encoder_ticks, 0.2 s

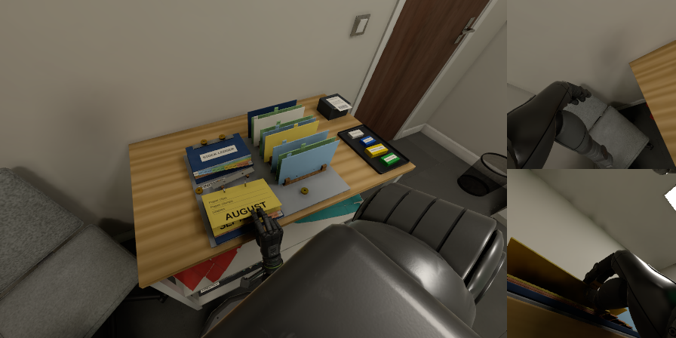R joints -19 10 -21 70 32 95 -22, 292 -246 63, 95 -29 15, -18 -8 98, 0, tips 15 42 124, 24 55 125, 4 55 125, -10 43 56, -22 42 51. L joints 86 34 -50 97 58 -106 47, 524 174 441, 0 0 -100, -100 0 0, 96, tips 15 12 123, 21 -106 124, 4 -106 125, -13 -107 122, -28 -104 102. Torso joints 375. Base. Head -38 50. Camera 52 -47 662, 50 -40 -77, -62 -79 0
1833,2162,1809,2845,2416,3131,1802,0,15,42,124,24,55,125,4,55,125,-10,43,56,-22,42,51,3031,2430,1478,3152,2704,844,2582,96,15,12,123,21,-106,124,4,-106,125,-13,-107,122,-28,-104,102,375,0,0,2048,1615,2617

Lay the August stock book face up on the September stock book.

1791,2182,1794,2922,2458,3051,1758,0,20,61,116,22,46,122,5,43,119,-10,43,56,-21,41,51,3031,2430,1478,3151,2704,843,2582,96,15,12,123,21,-106,124,4,-106,125,-13,-107,122,-28,-104,102,374,0,0,2048,1615,2617
